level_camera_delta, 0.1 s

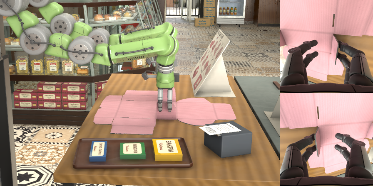R 102 509 1675, 2 97 26, 7 -26 96, 48, tips 18 -33 146, 18 32 146, -18 32 146, -18 -33 147. L 116 511 1901, -2 96 -26, 6 26 96, 48, tips 18 32 147, 18 -32 147, -18 -32 147, -18 32 147. Base. Camera 571, 0 27 96, 100 0 0

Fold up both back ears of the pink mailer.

R502512532500500500499t500502501i500500500m500500500r500501500 L498512469500500500499t500498499i500500500m500500500r500499500 B500500500
